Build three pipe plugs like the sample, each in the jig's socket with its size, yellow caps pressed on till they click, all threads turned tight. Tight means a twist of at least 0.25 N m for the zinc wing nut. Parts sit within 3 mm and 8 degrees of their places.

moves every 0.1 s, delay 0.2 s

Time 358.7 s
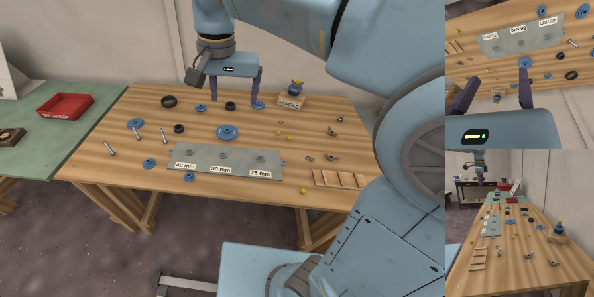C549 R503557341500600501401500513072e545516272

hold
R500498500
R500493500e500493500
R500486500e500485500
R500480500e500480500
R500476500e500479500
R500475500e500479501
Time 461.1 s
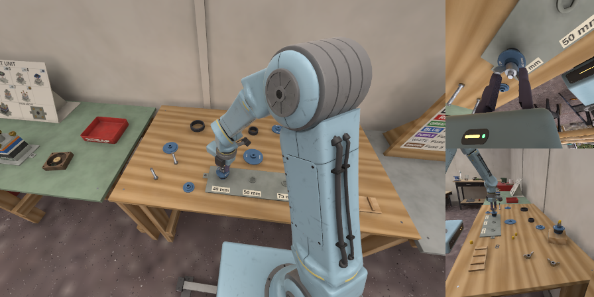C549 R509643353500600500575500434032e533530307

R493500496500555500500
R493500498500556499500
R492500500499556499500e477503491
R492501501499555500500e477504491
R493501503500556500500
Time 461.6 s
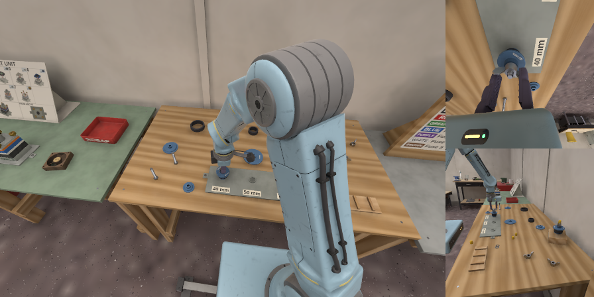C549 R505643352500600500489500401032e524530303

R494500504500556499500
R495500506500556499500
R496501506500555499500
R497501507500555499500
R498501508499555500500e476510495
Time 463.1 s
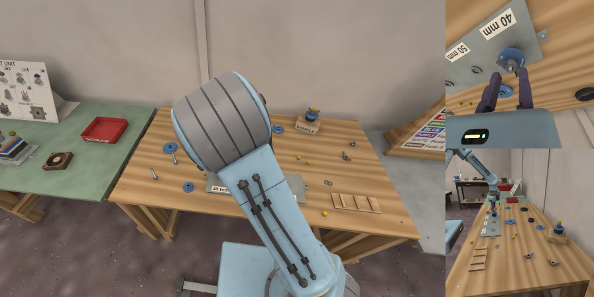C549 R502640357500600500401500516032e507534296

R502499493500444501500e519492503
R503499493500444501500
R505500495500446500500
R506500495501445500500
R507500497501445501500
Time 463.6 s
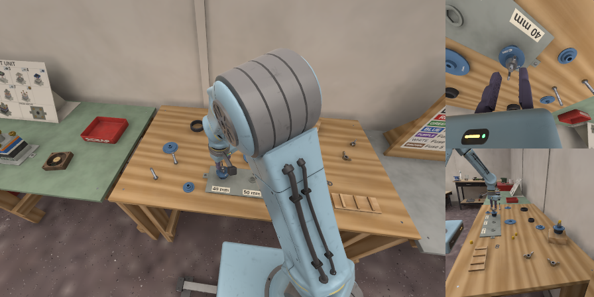C549 R503639353500600500437500422032e518530298

R508500498500445501500
R508500500500445500500e517498507
R507499502500444501500e515498506
R506499503500445501500
R506501504500448501500
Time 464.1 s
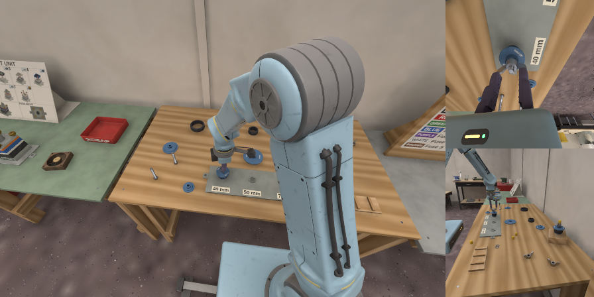C549 R507639352500600500536500407032e529528302

R504508503500468500500
R501513501500489500500
R499510500
R500504500
hold
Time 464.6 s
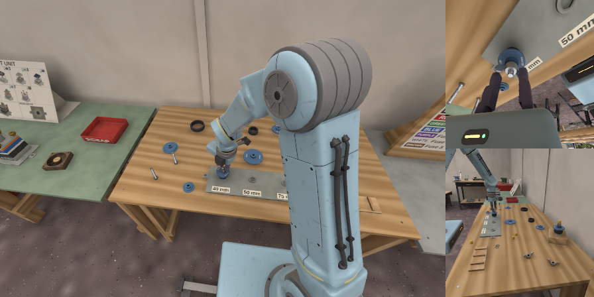C549 R509643353500600500577500436032e532529306

hold
R498500498500524500500
R495500496500547500500
R493500496500555499500
R493500498500555499500
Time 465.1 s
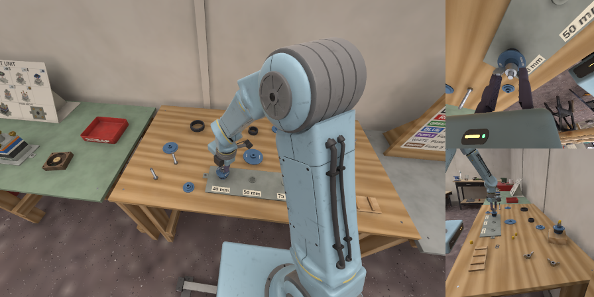C549 R508643353500600500558500419032e531530306

R492500499500556499500e478503490
R492500501500555500500e477504491
R493500503500555500500e478505492
R494500504500556499500e478506493
R494501505499555499500e478507494
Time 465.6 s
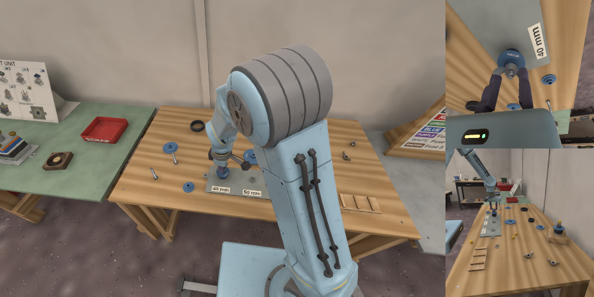C549 R504643352500600500459500409032e520530301

R495501506499556500500e477509495
R497501508500556500500
R499501508500556499500
R501501508500556499500
R502501508500556499500
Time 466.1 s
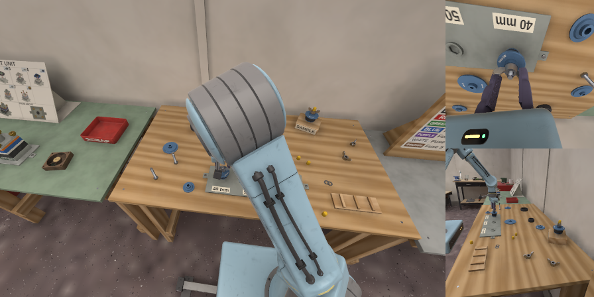C549 R502643356500600500400500501032e506536297

R504500507500555500500e476514496
R504501506500552500500e476515496
R503501504500538500500e483512497
R503501502499523500500
R503500501499517500500
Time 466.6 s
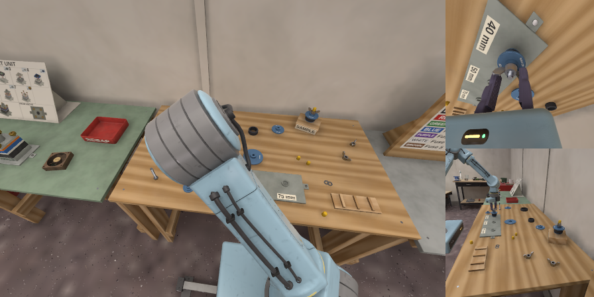C549 R503643359500600500439500579032e496542295

R502500501500516500500
R502500501500516500500
R502500501500516500500
R502500501500516500500
R503500501500516500500
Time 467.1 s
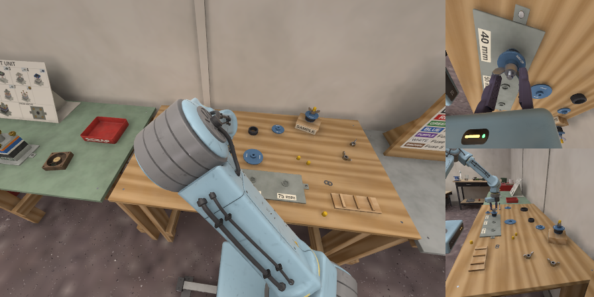C549 R504643360500600500468500595032e492545295

R503500501500517499500
R503500501500516499500
R502500500500512500500
R501500500500508500500
R501500500500506500500
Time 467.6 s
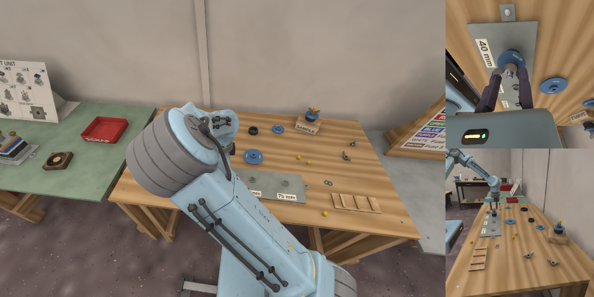C549 R505643360500600500496500600033e488547294

R501500500500506500500
R500500500500499500500
hold
hold
hold
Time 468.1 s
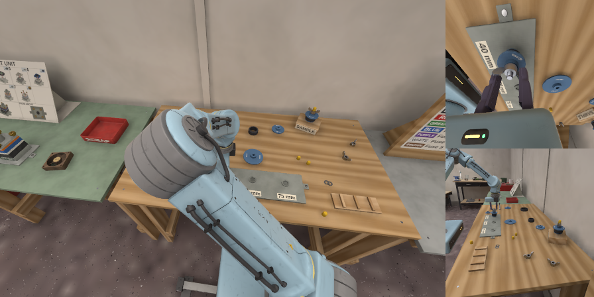C549 R506643360500600500500500600032e488548294

hold
R498500501500485500504
R496499501500472500500
R497494501501479500500
R500487501501492500490
R512483503500494500500
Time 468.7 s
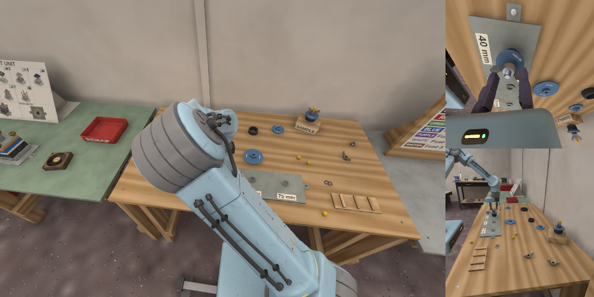C549 R505642360500600500473500596036e491545294

R525483506500490500500
R541493510500484500500
R552504513500479500500
R558508515500477500500e534495531
R559508514500476500500e535498530
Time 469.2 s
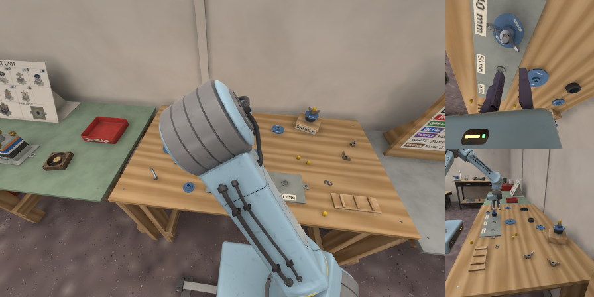C549 R518637364500600500454500589026e500539297

R557509513500476500500e537499529
R557509514500476500500e538501528
R559508514500476500500e540502528
R558508514500477500500e541504526
R557508514501477500500e541506524
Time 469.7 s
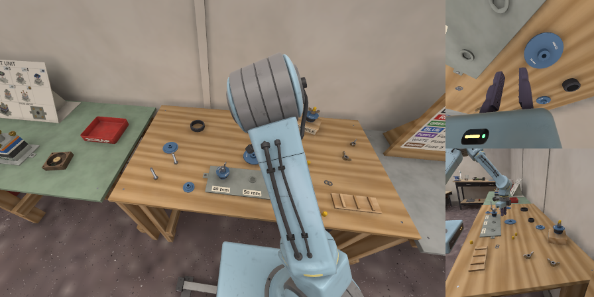C549 R550642371500600500420500559026e520538314

R557509514501477500500e542509522
R555509513501477500500e541510520
R549510512500480500500
R532512508500487500500
R514514504501494500500
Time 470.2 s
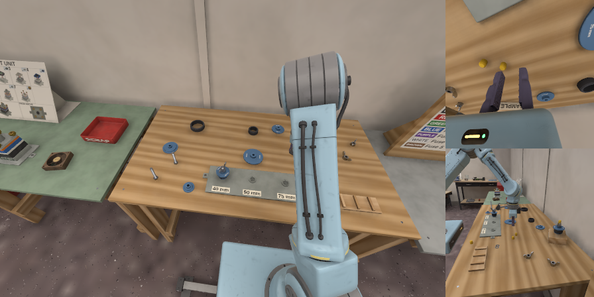C549 R584647379500600500401500517026e547543329

R504509501
R501503499500500500500
hold
hold
R500506501
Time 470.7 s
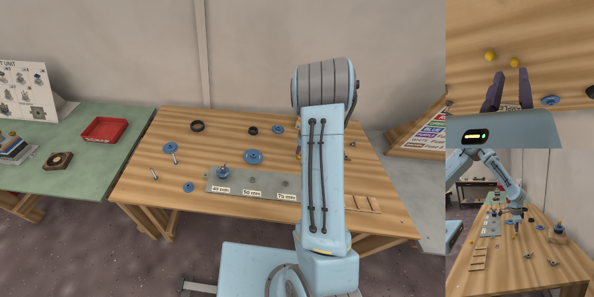C549 R588651380500600500401500511026e551546331

R500513501
R500516501
R500515500
R500512500
R500508500
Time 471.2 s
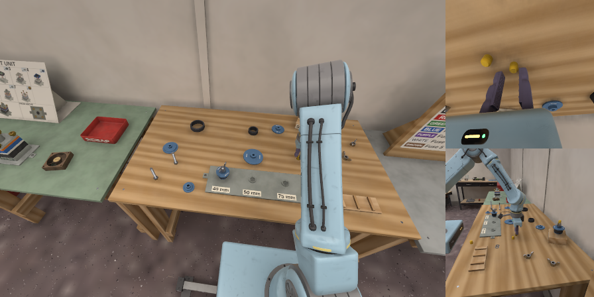C549 R588657380500600500401500511026e552549334

R501504500
R502501499
R502500500
hold
R500500500
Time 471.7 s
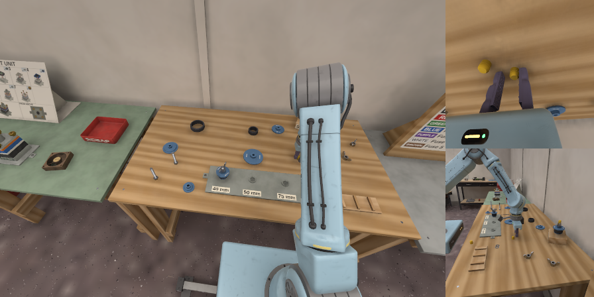C549 R588660380500600500401500511026e553550335

R500500500500500499474
hold
R500500500500500500500
hold
hold
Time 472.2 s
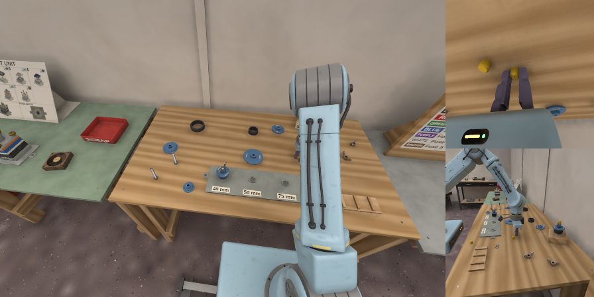C549 R588660380501600500401501511014e552550335

hold
hold
hold
R499491499
R494483498
R475481493500501500500
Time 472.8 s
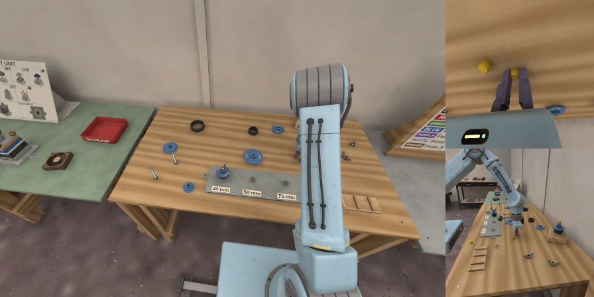C549 R588659380500600500401500511014e552549334

R455484488500502500500
R444485484500502500500
R441486483499502500500e460484475
R440487483499502500500
R439486483500502500500
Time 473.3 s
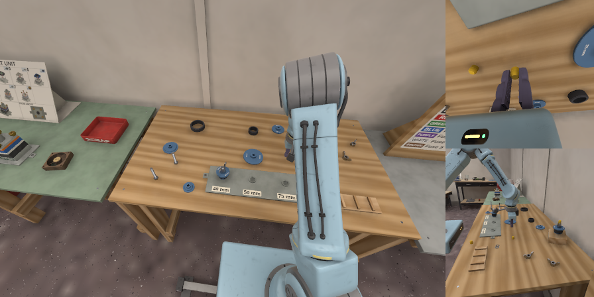C549 R568650374500600501401500514014e537540323

R441486483500502500500
R439486484499502500500
R439487483499502500500
R441486484500502500500e472495470
R441486484500502500500e473497471
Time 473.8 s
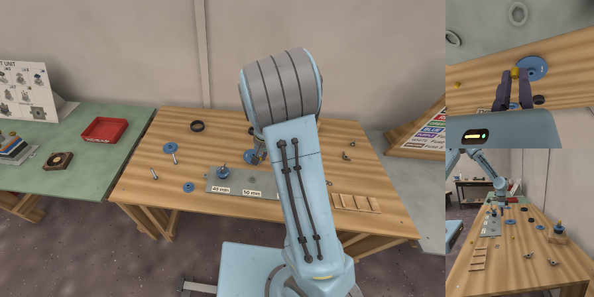C549 R535642366501600500402501518014e520534307

R445488485500502500500e477498474
R461491489
R475494493
R488498497
R496500499499501500500
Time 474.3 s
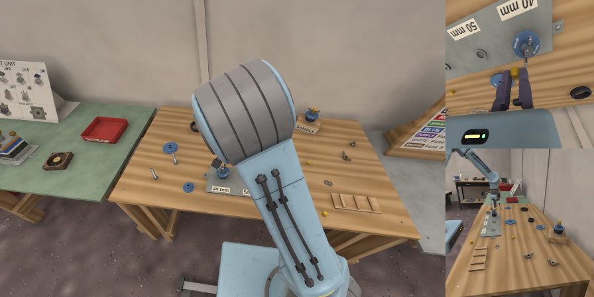C549 R509636359501600501402501522014e510533296

hold
R501500500500500500500
hold
R499500500
R496504498500500501500
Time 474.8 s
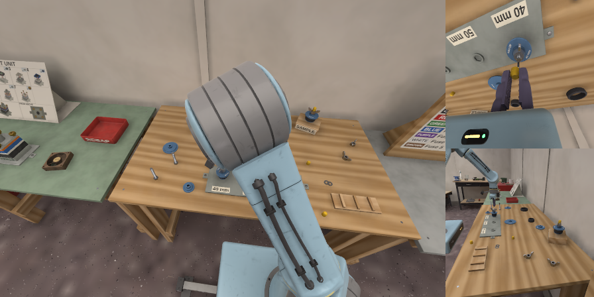C549 R506636358501600500403501522014e509533295

R493507496500500502500
R495508497
R499508499
R500508500
R500508500
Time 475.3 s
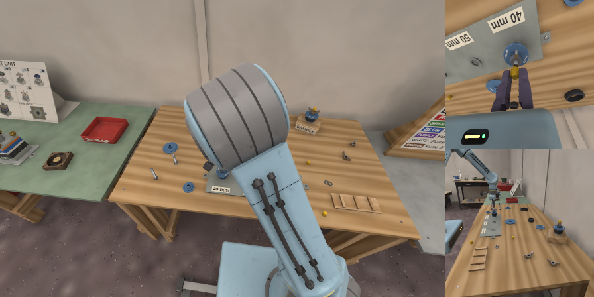C549 R504638357499600500403499522014e508533295

R500507500
R500506500
R500505500
R500505500
R500505500
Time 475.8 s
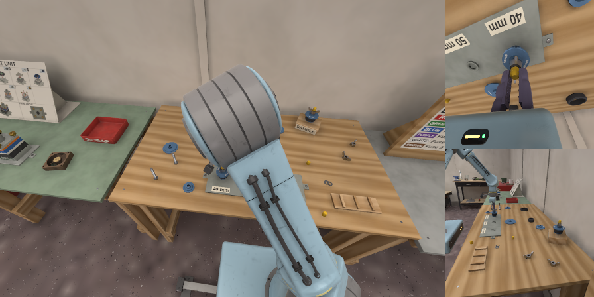C549 R504642357499600500403499522014e507535297

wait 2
R500502500
R500500500
R500498500
hold
R500498500
hold
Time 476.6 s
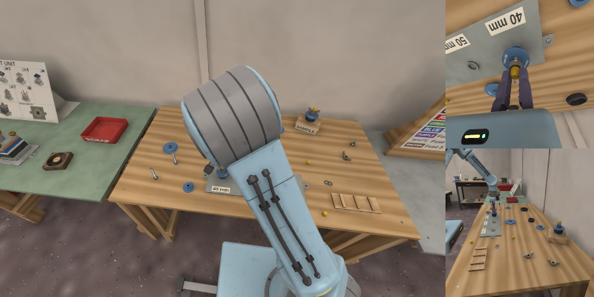C549 R504641356499600500403499522014e507535297

hold
hold
R500501500
R500502500500500500513
hold
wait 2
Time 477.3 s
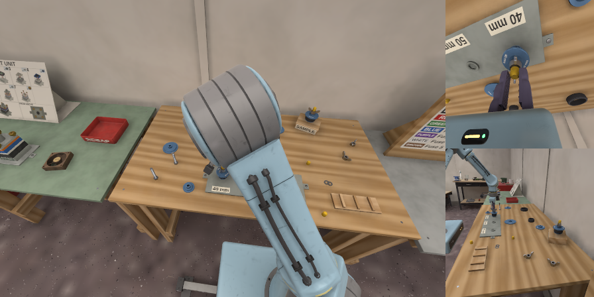C549 R504642357499600500403499522021e507535297

R499499500
R498495500
R496490501500499500495
R491482503500496500500
R483478506500492500500
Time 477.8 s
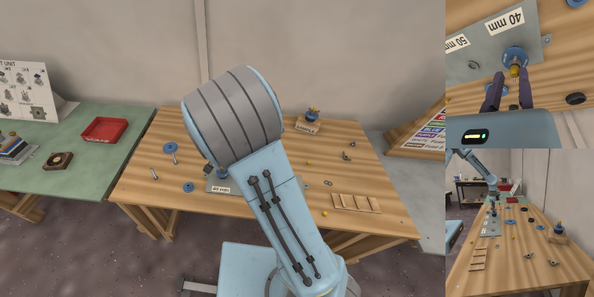C549 R503640357499600500402499522027e508534296

R468485510500483500500
R453497515500475500500
R446503518500472500500e478520513
R445503518500471500500
R446503517501471500500
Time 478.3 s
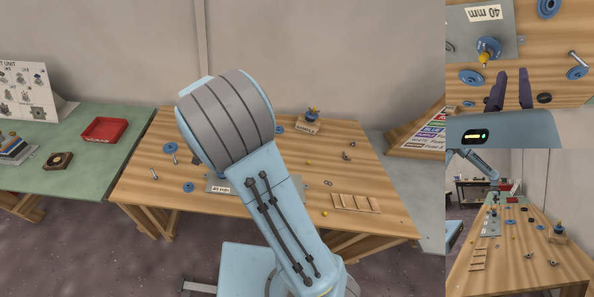C549 R487634362499600500400499492022e505535296

R447503518501471500500
R449504517500473500500
R456505515500477501500
R472509510500485501500
R487512505501493501500
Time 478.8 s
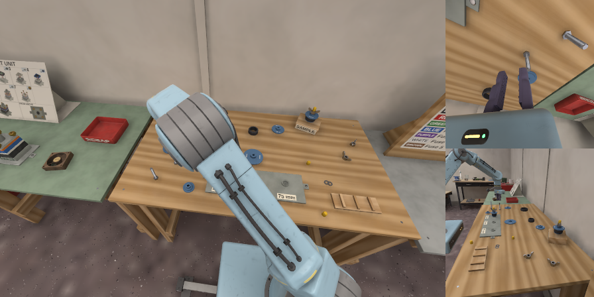C549 R456636372501600500420500440022e493552307

R496509502
R500503500500500500500
hold
R500500500
R500501500
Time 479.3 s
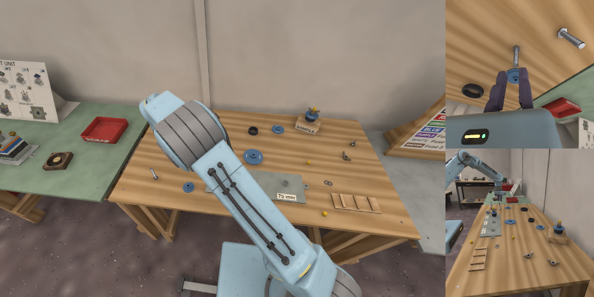C549 R453639373500600500424500435022e491555309

R500504500
R500508500
R500514500
R500518500
R500520500e493509502
R501520500
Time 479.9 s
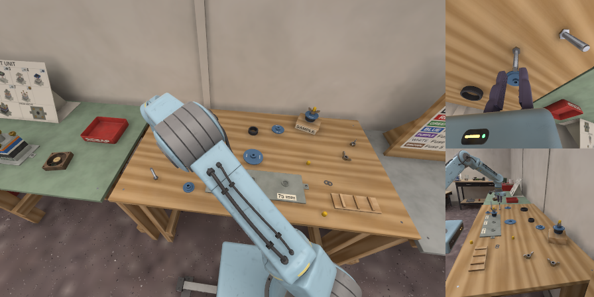C549 R453642373500600500424500435022e490556310

R500516499
R501510500
R501504501
R502502502
R501500502
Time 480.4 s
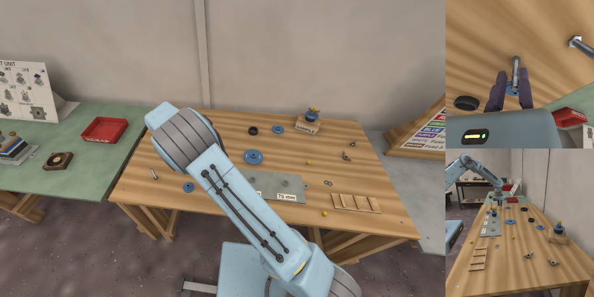C549 R453651373500600500424500435022e488560311

hold
hold
R501500500500500500478
hold
R500500500
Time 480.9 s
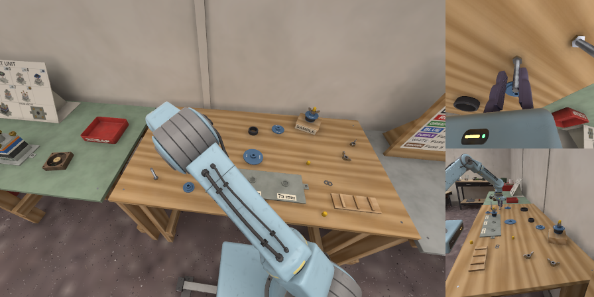C549 R453652374500600500424500435022e488561312

hold
hold
hold
hold
hold
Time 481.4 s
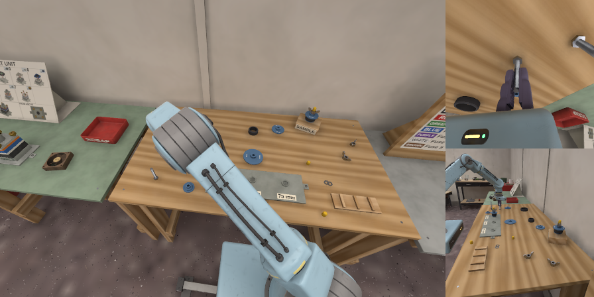C549 R454652374500600500424500435008e488561312

R501492500
R504484499500501500500
R520479495500505500500
R537477490500509500500
R549475488500511500500
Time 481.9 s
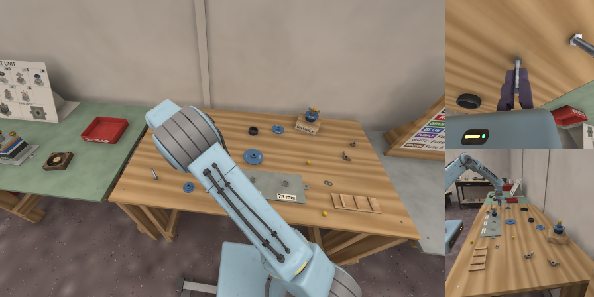C549 R455647373500600500423500436008e491556310

R552476486500512500500
R554478486500513499500e526469481
R555477486500513499500e527471480
R553477486499513500500e529474482
R556477486499514500500
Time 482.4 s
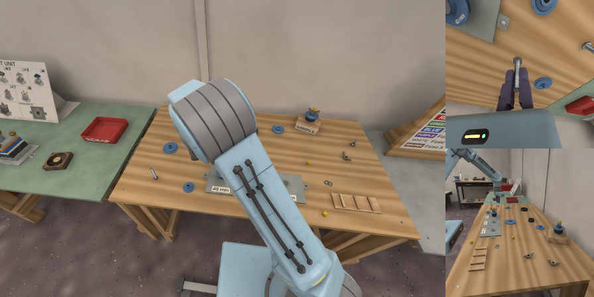C549 R482635366500600501411500455008e506537300

R554477486500513499500
R554477486500513499500
R554477487499512499500
R554480487499513500500
R549493488500512500500
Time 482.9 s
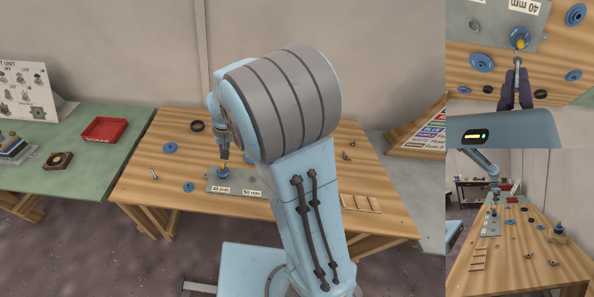C549 R509623359500600501403500476008e520527292

R541509490500510499500
R525526494500506499500e496504510
R509537498
R502542500
R501541500
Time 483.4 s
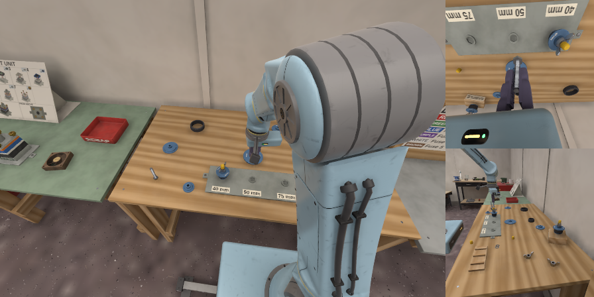C549 R532624353500600500400500495008e529522289

R500531499
R500521500
R500510500
R500503500
hold
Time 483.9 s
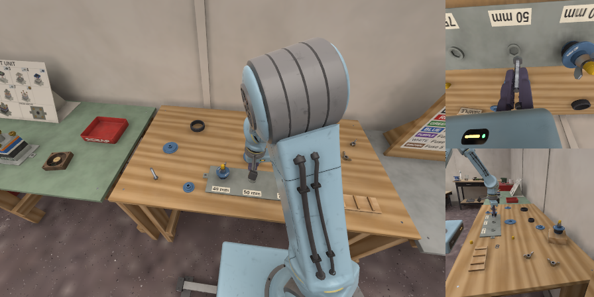C549 R533643353500600500400500495008e524530302

hold
R504504497500499500500
R507509494500498500500
R505509495
R502507498
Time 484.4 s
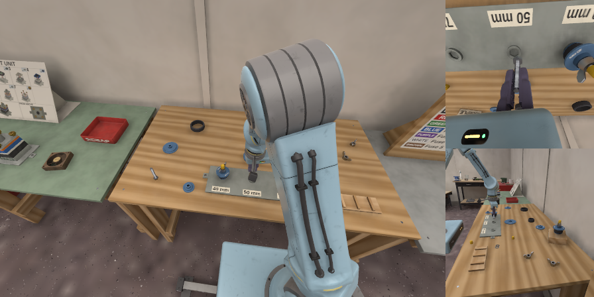C549 R533644353500600501400500494008e524530302

R500506500
R500506501
R500505500
R500505500
hold
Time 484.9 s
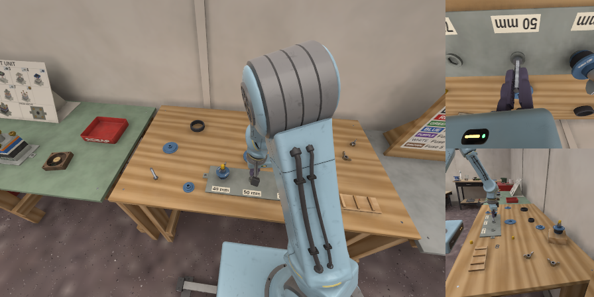C549 R534649352500600500400500493008e525531305

R500502500
hold
hold
R500500500
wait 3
R500500500500500500512
hold
hold
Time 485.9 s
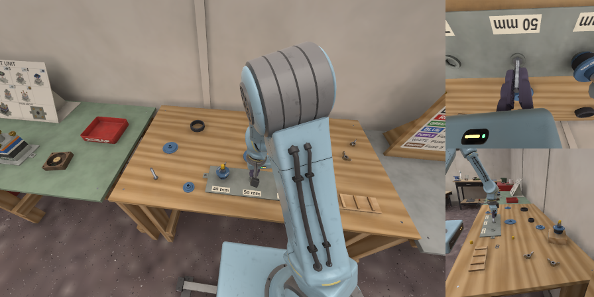C549 R534650352500600500400500493008e524532306

hold
R500498500
R498493500
R497485499
R496473499
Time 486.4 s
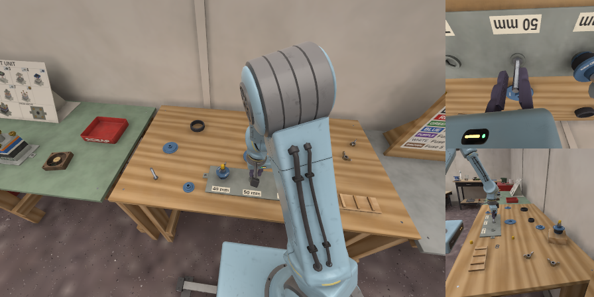C549 R534649352500600500400500493020e524531305

R490468499500497500509
R473473496500491500500
R456485493499486500500
R446494492499483500500
R442499492500482500500
